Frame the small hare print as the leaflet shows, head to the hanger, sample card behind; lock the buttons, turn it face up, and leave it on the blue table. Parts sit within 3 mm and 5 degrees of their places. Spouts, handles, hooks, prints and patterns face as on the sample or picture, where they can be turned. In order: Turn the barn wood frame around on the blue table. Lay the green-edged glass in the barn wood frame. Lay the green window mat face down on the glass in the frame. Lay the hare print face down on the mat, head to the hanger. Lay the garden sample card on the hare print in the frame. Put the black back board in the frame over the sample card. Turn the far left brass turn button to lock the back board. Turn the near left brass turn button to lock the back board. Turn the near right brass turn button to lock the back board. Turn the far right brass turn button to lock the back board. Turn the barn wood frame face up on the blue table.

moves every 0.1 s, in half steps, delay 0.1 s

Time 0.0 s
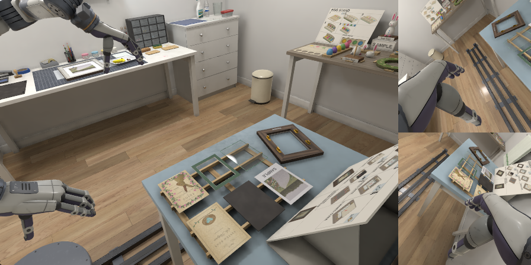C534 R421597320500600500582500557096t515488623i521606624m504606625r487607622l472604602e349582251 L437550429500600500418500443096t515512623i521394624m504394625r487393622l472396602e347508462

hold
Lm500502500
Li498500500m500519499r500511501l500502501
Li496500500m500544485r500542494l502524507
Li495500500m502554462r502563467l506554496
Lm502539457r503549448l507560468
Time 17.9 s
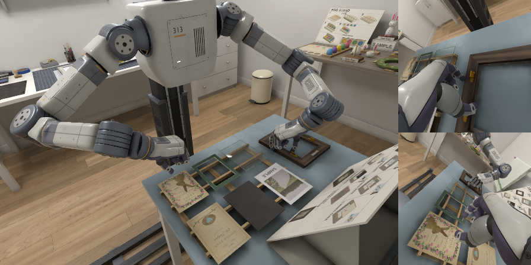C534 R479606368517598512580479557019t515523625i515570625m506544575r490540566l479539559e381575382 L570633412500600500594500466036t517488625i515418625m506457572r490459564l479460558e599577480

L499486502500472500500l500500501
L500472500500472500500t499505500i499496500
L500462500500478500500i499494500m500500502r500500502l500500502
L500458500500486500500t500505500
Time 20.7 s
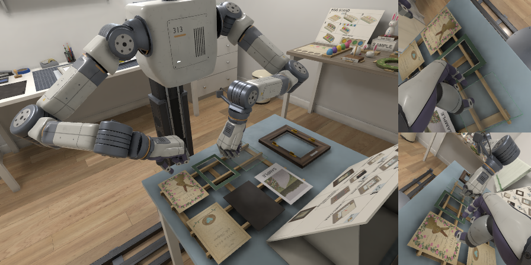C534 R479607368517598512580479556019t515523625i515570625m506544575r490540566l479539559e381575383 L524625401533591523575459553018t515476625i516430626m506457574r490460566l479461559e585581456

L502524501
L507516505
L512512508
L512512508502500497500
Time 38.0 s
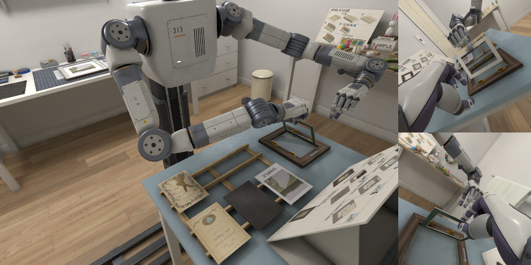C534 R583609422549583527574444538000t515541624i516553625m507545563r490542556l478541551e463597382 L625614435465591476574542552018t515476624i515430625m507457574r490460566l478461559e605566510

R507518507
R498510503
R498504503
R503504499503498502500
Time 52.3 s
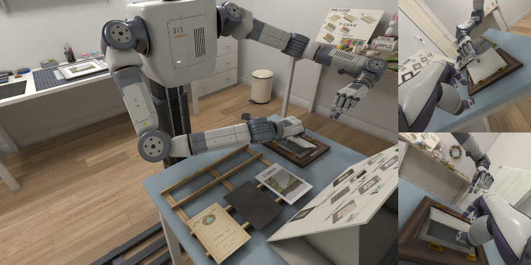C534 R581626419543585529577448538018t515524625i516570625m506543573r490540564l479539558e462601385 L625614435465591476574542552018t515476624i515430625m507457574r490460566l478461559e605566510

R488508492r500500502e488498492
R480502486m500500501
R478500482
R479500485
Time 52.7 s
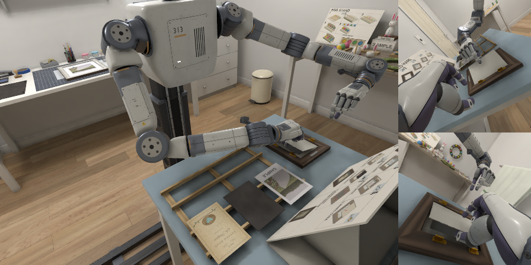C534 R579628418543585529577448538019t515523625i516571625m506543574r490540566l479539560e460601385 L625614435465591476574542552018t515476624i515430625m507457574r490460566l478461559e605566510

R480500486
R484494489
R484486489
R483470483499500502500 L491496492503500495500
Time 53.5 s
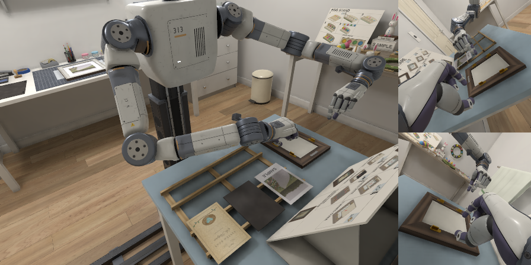C534 R570620410541587527577451541019t515524625i516571625m506543574r490540566l479539560e452597377 L620613431472594481577534554018t515476624i515430625m507457574r490460566l478461559e605565513

R429464412494496508500 L409480417514500480500e508494474
R427474413494496508500 L410482416513500482500
R428480411494496508500 L412486417513500482500
R428484411493496507500 L413490418514498480500
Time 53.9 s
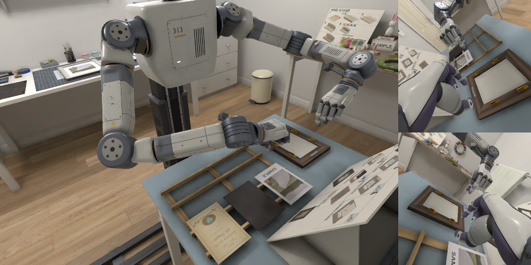C534 R555612393536590525579457544019t515524625i516571625m506543574r490540566l479539560e439590368 L602609416486598490581517556018t515476624i515430625m507457574r490460566l478461559e607564508

R427488408493496507500 L412494417514498480500
R428490411494496508500 L414496416514500480500
R428492411494496508500e450462480 L414500416513500482500e491502397
R427492408494496508500e452462481 L414502414514500480500
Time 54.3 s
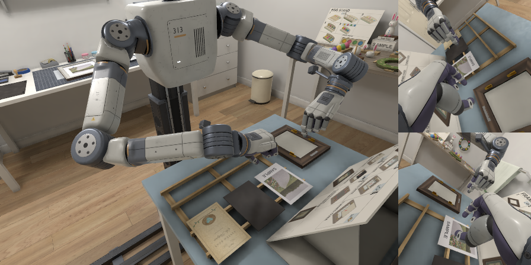C534 R540610375530593521580463548019t515524625i516571625m506543574r490540566l479539560e428584363 L585608400500600500582500557018t515476624i515430625m507457574r490460566l478461559e606566492

R429494409494496508500e459466486 L414506416514500480500
R427496408494496508500e464470489 L414512414514500480500
R426496407493496507500e466470489 L416518415514498480500
R428498411493496507500e472472491 L420530418514498480500
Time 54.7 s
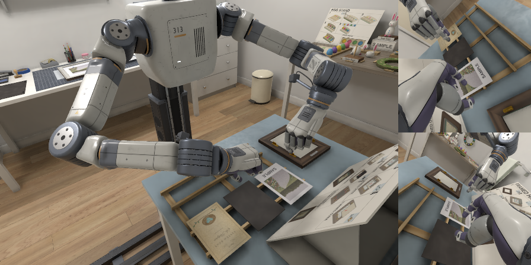C534 R524608356525595518580469552019t515524625i516571625m506543574r490540566l479539560e419577360 L567609383514599510581483556018t515476624i515430625m507457574r490460566l478461559e601566467

R428498411494496508500e478472490 L423544422513500482500
R433498417494496508500 L435556436514500480500
R444498430494496508500 L457562456514500480500
R463500455495498507500 L479548478509500484500
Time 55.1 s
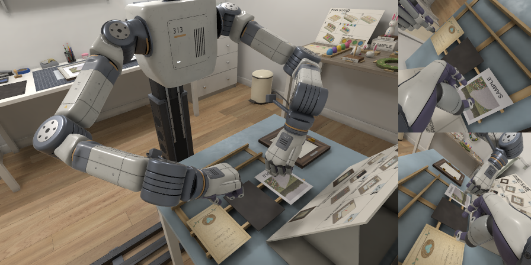C534 R509608338520597515580475555019t515524625i516571625m506543574r490540566l479539560e414571358 L552617368527594520577467554018t515476624i515430625m507457574r490460566l478461559e587566445

R485500480 L495526494
hold
hold
L500500500500500500500
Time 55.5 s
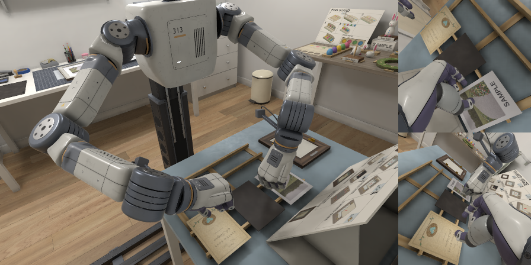C534 R504608333517598513580479556019t515524625i516571625m506543574r490540566l479539560e414569357 L550624365534591524574459553018t515476624i515430625m507457574r490460566l478461559e582567440

hold
L498502499
L500512500
L497526501
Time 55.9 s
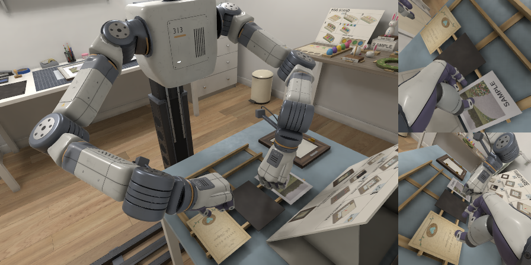C534 R504608333517598513580479556019t515524625i516571625m506543574r490540566l479539560e414569357 L550624365534591524574459553018t515476624i515430625m507457574r490460566l478461559e582567440

L497530501
L500524500
L507516505
L512512508
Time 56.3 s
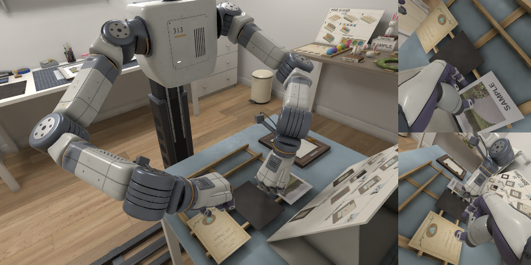C534 R504608333517598513580479556019t515524625i516571625m506543574r490540566l479539560e414569357 L549629365534591524574459553018t515476624i515430625m507457574r490460566l478461559e580569440

L513512509502500497500
L510512507505500493500
L508512506507500490500
R498500499 L508506506507500490500
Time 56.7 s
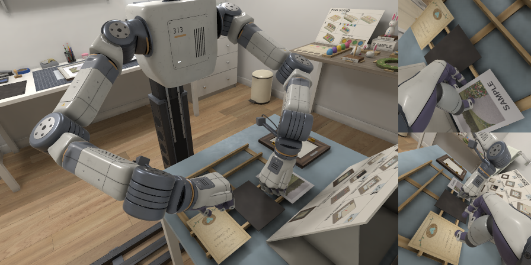C534 R504608333517598513580479556019t515524625i516571625m506543574r490540566l479539560e414569357 L552631367535590525573456552018t515476624i515430625m507457574r490460566l478461559e581570441

L507502505507500490500
L505500503506500492500
L502500501503500495500
hold
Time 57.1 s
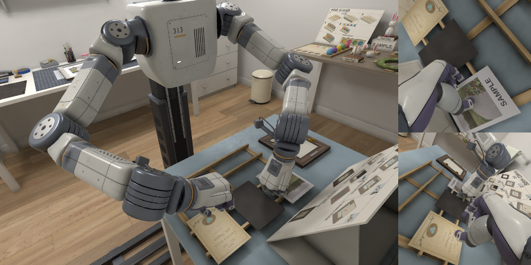C534 R504608333517598513580479556019t515524625i516571625m506543574r490540566l479539560e413569357 L553632368541586529570449550018t515476624i515430625m507457574r490460566l478461559e579569439

hold
L500500500501500498500t500496500i500504500
L498498499503500495500
L497496498506500492500t500496500i500505500
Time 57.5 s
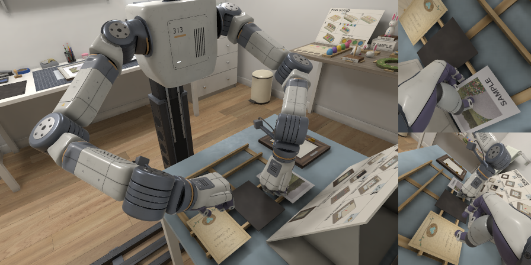C534 R504608333517598513580479556019t515524625i516571625m506543574r490540566l479539560e413569358 L554632368543585530569448549015t515475624i515432625m507457574r490460566l478461559e579569439

L497494498507500490500t500496500i500505500
L497496498510500490500i500505500
L497496498511500488500t499497500i500505500
L495494497509500487500t500497500i501505500
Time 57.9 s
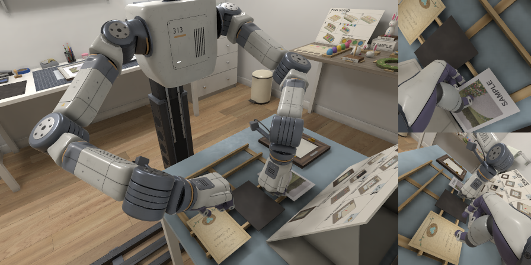C534 R504608333517598513580479556019t515524625i516571625m506543574r490540566l479539560e413569357 L553631368548580535566440546008t515470624i515438625m507457574r490460566l478461559e576567435

L497494498508500488500t500496500i501505500
L498496499506500492500t500496500i501505500
L498498499503500495500t500496500i500505500
Lt500496500i500505500
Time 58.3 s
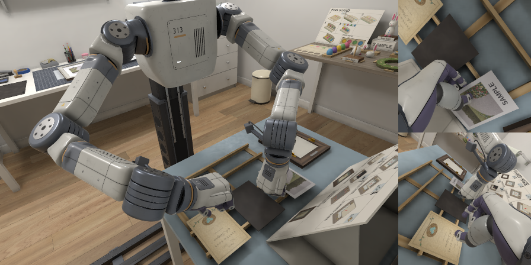C534 R504608333517598513580479556019t515524625i516571625m506543574r490540566l479539560e414569357 L553630367554575538561434543000t515466624i516444626m507457574r490460566l478461559e572565432

Lt500496500i501505499
Lt500498500i501503499
Lt500494497i501507497m500500498r500499498l501500499
Lt501489496i501510496m500500497r500500497l501499497
Lt501489496i501510496m500500497r500500497
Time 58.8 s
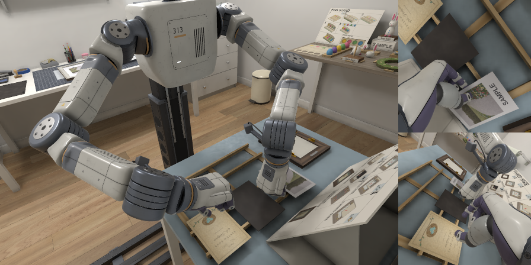C534 R504608333517598513580479556019t515524625i516571625m506543574r490540566l479539560e414569357 L553630367555574539560433543000t515464625i517447625m507457574r490460566l478461559e572565431

Lm500500497r500500497l501500497
L500496500m500500497r500500497l500500498
L500488500t501489497m500500497r500500497l500500498
L500476500499500502500m500500497r500500497l500499498
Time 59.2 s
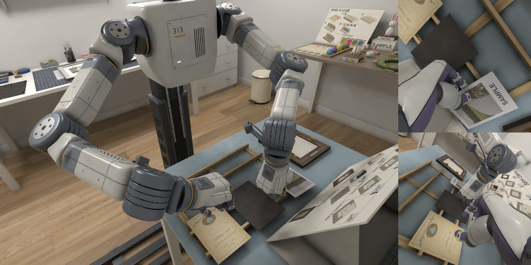C534 R504608333517598513580479556019t515524625i516571625m506543574r490540566l479539560e413569358 L553629367555574539560433543000t515464624i517449625m507457570r490460561l479461555e572565431

L500464500498500503500
L504446505492498512500m500500497r500499497l500499498e538478519
L510428514485496521500
L518418527478496528500m500500497l500499498
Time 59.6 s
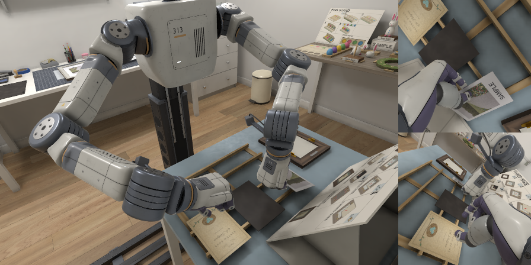C534 R504608333517598513580479556019t515524625i516571625m506543574r490540566l479539560e413569358 L553622368552577537562436545000t515461624i517449624m507456566r490460558l479459553e575562432

L524418539476496532500m500499498r499499499
L531428550476496532500
L537440559478496531500
L541452570478496531500t502490497i501507498m500499499r500498499
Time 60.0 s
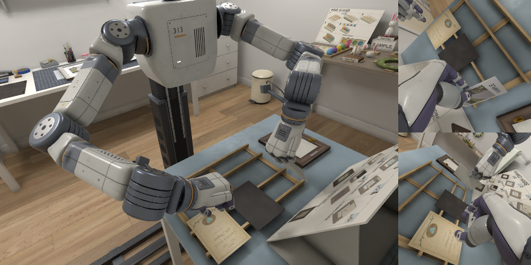C534 R504608333517598513580479556019t515524625i516571625m506543574r490540566l479539560e413569358 L557607374534591525572458555000t515461624i517450624m507456563r490458556l478458551e591561447

L545464575478498531500
L546476578477498533500
L547484579477496533500i502509497e535512636
R512500508501500498500 L546492581478496531500
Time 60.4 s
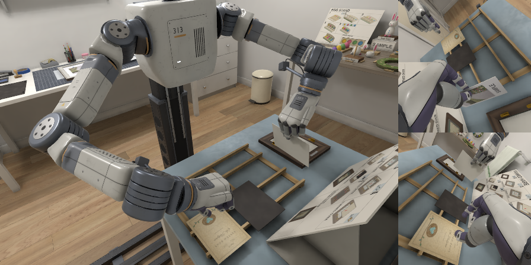C534 R504608333517598513580479556019t515524625i516571625m506543574r490540566l479539560e413569358 L565599388512599509578485561000t515461624i517450625m507455562r490457556l478458551e603564472

R531500522503500495500 L548498582478496531500
R548498536505498493500 L548506582478498531500t502488496
R555498540505498493500 L548512582477498533500
R555498540506500492500 L548518582477496533500
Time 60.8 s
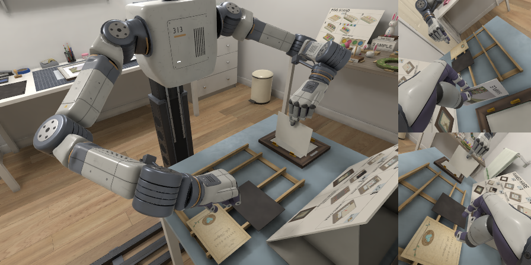C534 R509608336520597515579475556019t515524625i516571625m506543574r490540566l479539560e416571358 L574598404490599494576512563000t516462624i518451625m507455562r490457556l478458551e607565500

R553498539506500492500 L547524579477496533500
R551498538504500491500 L538528565477496530500
R551500538506500492500 L527532545477498530500
R540500530505500493500e520510502 L516528526483498525500
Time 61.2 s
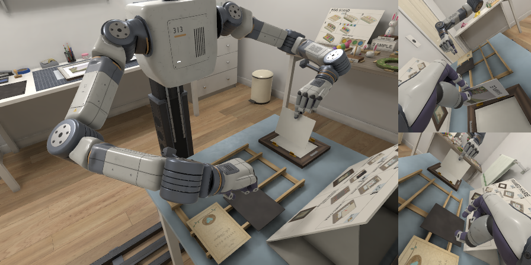C534 R521607345525595518577469555019t515524625i516571625m506543574r490540566l479539560e422575358 L582602419468592477569539561000t516461624i518450625m507455562r490457556l478458551e603565522

R521500515e508500498 L508516510491498513500
L502504501498500503500
hold
hold
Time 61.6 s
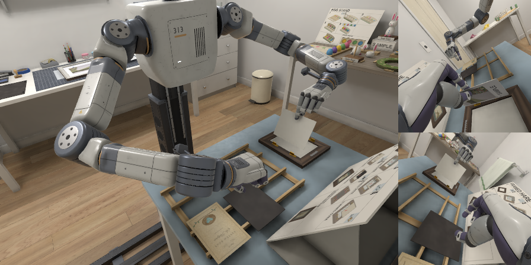C534 R526607349527594520577466555019t515524625i516571625m506543574r490540566l479539560e424576359 L584605422459586470563551558000t516461624i518450625m507455562r490457556l478458551e601567526

L500512500502492501500
L498526499502486504500e496498512
L497528498501488503500
L495524497
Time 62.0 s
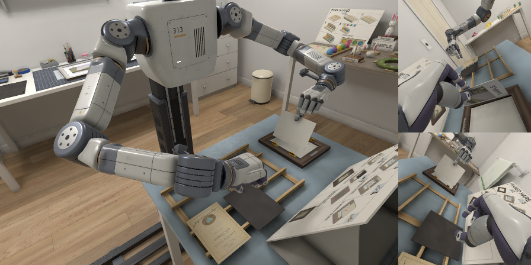C534 R526607348528594520577466555019t515524625i516571625m506543574r490540566l479539560e424576359 L584608422459586469560551562000t516461624i518450625m507455562r490457556l478458551e600567527

L495518497t503488496i500508497
L497516498
L497508501
L498504503
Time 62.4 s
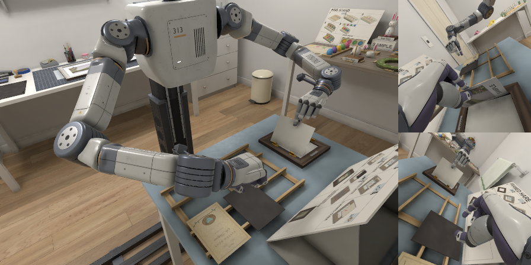C534 R526607348528594520577466555019t515524625i516571625m506543574r490540566l479539560e424576359 L583612421459585467558552563000t516461624i517450625m507455562r490457556l478458551e599569527

L498502499503502502500
L502504494507504505500
L503504492
L501502496
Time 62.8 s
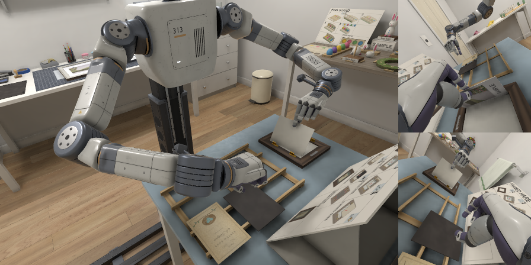C534 R526607348528594520577466555019t515524625i516571625m506543574r490540566l479539560e424576359 L583613421458585470558551563000t516461624i517450625m507455562r490457556l478458551e600569525

hold
hold
hold
L505502503t502494498i501504499
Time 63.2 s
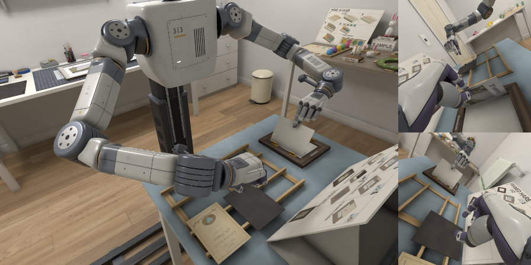C534 R526607348528594520577466555019t515524625i516571625m506543574r490540566l479539560e424576359 L583613421457585471558551563000t516461624i517450625m507455562r490457556l478458551e600570524

L512504508t500501500i500501500
L516510511t500502500i500498500
L516516511t500504500i499496500
L516522511t500509500i498485500m500501503r500501502l500501501
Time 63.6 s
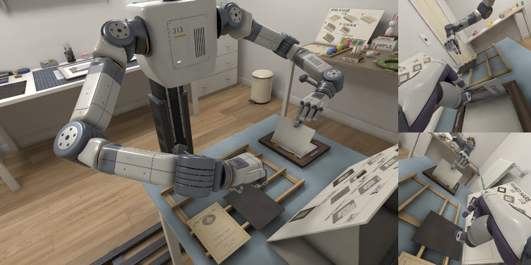C534 R526607348528594520577466555019t515524625i516571625m506543574r490540566l479539560e424576359 L585614422457586471559551563000t515464624i517450625m507455562r490457556l478458551e600570525

L516528511t500517499i497472499m500501506r500504503l500502505
L515532510t500512500i499482499r500501505l501502505
L514536507t500505500i500492499r500501503l501502504
L509536504t500499500i501501500m499500505r500499505l501500504
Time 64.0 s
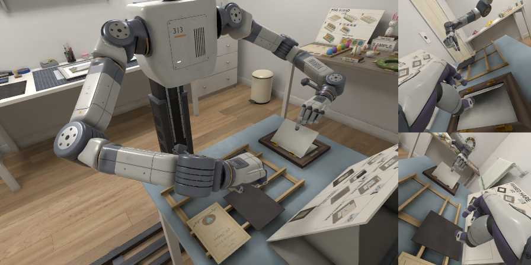C534 R526607348528594520577466555019t515524625i516571625m506543574r490540566l479539560e424576359 L588619424457585471558551563021t515478624i515428625m507456568r490460559l478461555e599572525

L504536501i500502500m499500505
L498530499m500501505l500500502
L498526499m500500502r500500502l500500501e498506492
L507516505m500500501l500500501
